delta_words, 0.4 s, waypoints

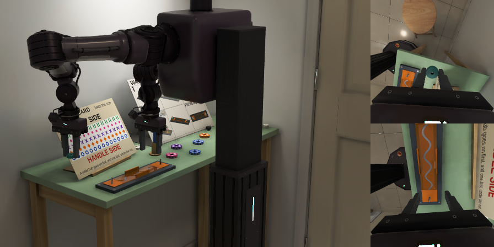R -125 647 1989, -1 100 0, -81 -1 58, 64. L -374 601 1795, 0 100 0, -89 0 45, 31. Base. Camera 732, 0 27 96, 100 0 0

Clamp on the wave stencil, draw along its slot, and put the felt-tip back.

R right 61 up 4 away 104 ccw 5 tipright 1 close 12 L right 0 close 6 B500500500
